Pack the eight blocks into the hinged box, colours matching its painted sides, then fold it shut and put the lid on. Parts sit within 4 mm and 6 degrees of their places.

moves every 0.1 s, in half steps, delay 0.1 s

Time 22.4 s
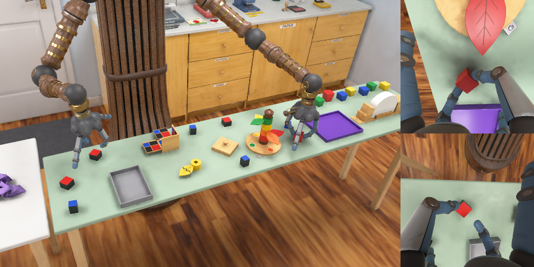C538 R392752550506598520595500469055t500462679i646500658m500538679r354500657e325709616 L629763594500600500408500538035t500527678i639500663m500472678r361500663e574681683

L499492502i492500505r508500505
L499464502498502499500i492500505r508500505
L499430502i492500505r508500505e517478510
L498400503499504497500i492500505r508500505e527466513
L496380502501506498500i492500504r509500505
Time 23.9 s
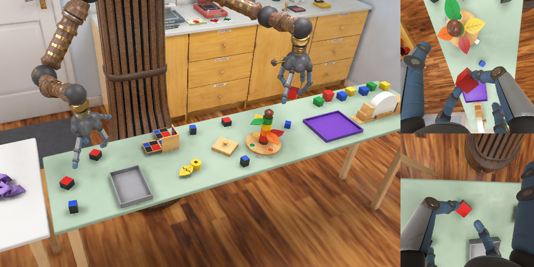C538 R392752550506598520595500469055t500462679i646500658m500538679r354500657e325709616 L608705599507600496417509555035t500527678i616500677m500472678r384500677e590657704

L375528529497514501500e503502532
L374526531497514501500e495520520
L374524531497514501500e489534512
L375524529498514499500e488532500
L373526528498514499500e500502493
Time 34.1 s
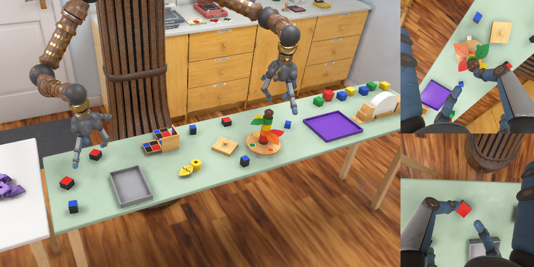C538 R392752550506598520595500469055t500462679i646500658m500538679r354500657e323708615 L590706582500600499405500469047t500533679i646500657m500467678r354500657e587654686

R497562501501500498500t500502500i500500499m500498500r500500501e472474488
R497552501t500505500i501500499m500496500e478480490
R499528502t500503501m500497501r499500499e490488494
Rt500505500m500496500e498496496
R501498503498500499500t500505500m500495500
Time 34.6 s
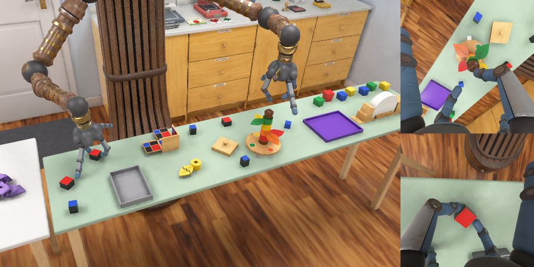C538 R392765550507598520595500469045t500468679i647500657m500533679r355500659e317702613 L590706582500600499405500469047t500533679i646500657m500467678r354500657e587654686

Rm500495500
Rt500502499i499500501m500498499r499500499
Rt500503498i495500504m500496498r501500501
Rt500504499i493500506m500495498r503500503
Rt500503499i493500506r504500503
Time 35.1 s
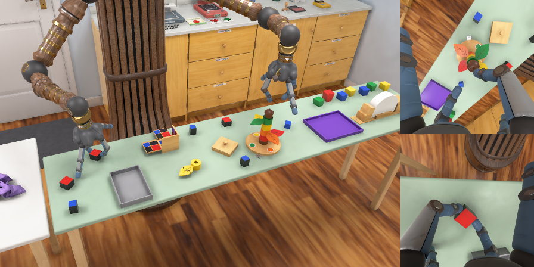C538 R392765550507598520595499469037t500472678i644500659m500529678r357500660e317702614 L590706582500600499405500469047t500533679i646500657m500467678r354500657e587654686

Ri492500506r504500503
R498496503496500502500r503500502e495490493
R500492504491500504500r505500504e484480491
R500490507480500507500i496500503r506500504e474476497
R502490513471500511500e472486512
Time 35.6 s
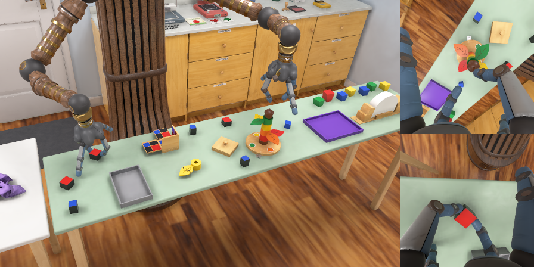C538 R392764550505599514595500469036t500472679i635500666m500529678r363500665e315700613 L590706582500600499405500469047t500533679i646500657m500467678r354500657e587654686

R503492518466500511500e480500523
R503496518466500511500r502500501e486504524
R504500516466500511500
R505502515469500510500
R504504509480500507500
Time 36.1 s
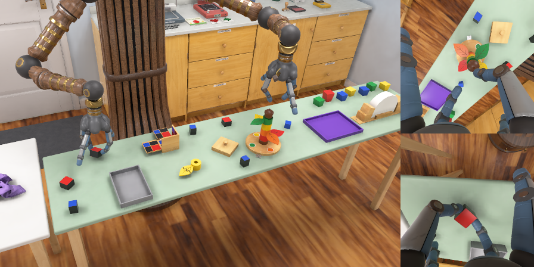C538 R393764553494598483595500469036t500472679i632500669m500529678r368500668e308699620 L590706583500600499405500469047t500533679i646500657m500467678r354500657e587654686

R500506504495500501500
R500506504505500499500
R501502510511500497500
R503502511509500496500
R503502511508500498500
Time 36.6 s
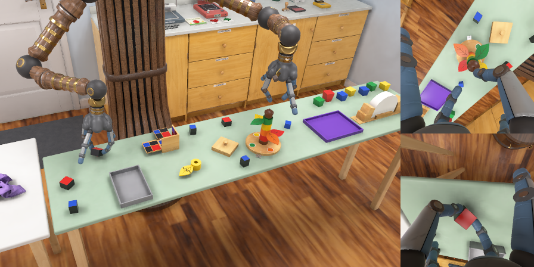C538 R394765555494598482595500469036t500473678i632500669m500529678r369500668e308700621 L590706582500600499405500469047t500533679i646500657m500467678r354500657e587654686

R501502510508500498500
R501504510506500497500
R501504510506500497500
R501506510508500498500
R500506507508500498500
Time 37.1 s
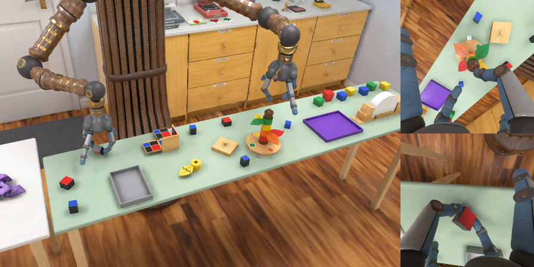C538 R395766558496599488595500469036t500472678i632500669m500529678r369500668e309701622 L590706582500600499405500469047t500533679i646500657m500467678r354500657e587654686

R500506507506500497500
R500508507506500497500
R500508507506500497500m500497499
Rt500501500m500499500
Rt500499500m500501500
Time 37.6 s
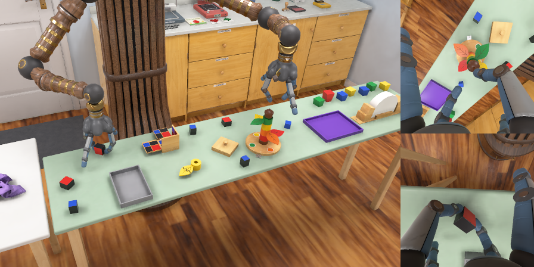C538 R395768560499600495595500469036t500473678i632500669m500529679r369500668e309702622 L590706582500600499405500469047t500533679i646500657m500467678r354500657e587654686

Rt500498500m500501500
Rt500498500m500502500
Rt500497500m500503500
Rt500494500i502500498m500505500r497500498
Rt500493500i508500494m500505500r492500494
Rt500494500i511500492r489500492
Rt500498500i510500492r490500493
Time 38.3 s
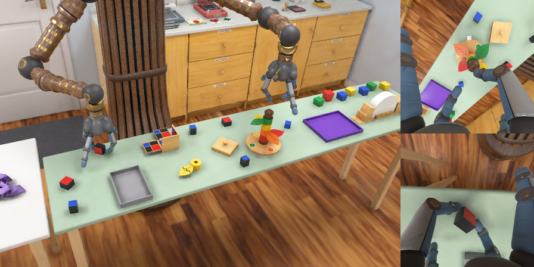C538 R395768560499600495595500469049t500465678i636500665m500534679r364500665e309702622 L590706582500600499405500469047t500533679i646500657m500467678r354500657e587654686

R499498502i507500494r493500495
R498488499503500499500i503500497r496500496
R498478496504500500500t500502500i503500497m500496499r499500499
R497476494505500499500t500502499i501500499m500495498r503500502
R497478494506500497500t500500501i504500496m500499500r497500497
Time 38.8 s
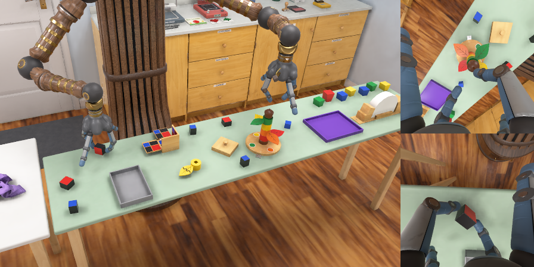C538 R395765559499600497595500469049t500465678i641500662m500534678r357500661e310701621 L590706582500600499405500469047t500533679i646500657m500467678r354500657e587654686

R496486495i505500496m500502501r495500496
R497494501t500499501i505500496r494500494
Ri505500496
Ri504500496r498500498
Rt500503500i502500498m500497500
